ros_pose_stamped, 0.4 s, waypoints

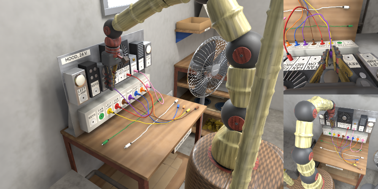R 627 16 237, 19 0 -98, 1 100 0, 11. Camera -63 692 679, 53 -71 -47, -81 -58 -4
pose: {position: {x: 0.6272, y: 0.0158, z: 0.2373}, orientation: {x: 0.005, y: 0.995, z: 0.001, w: 0.095}}
gripper: {position: 0.0113}

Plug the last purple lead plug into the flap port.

pose: {position: {x: 0.6425, y: 0.0151, z: 0.2421}, orientation: {x: 0.005, y: 0.993, z: 0.002, w: 0.116}}
gripper: {position: 0.0003}
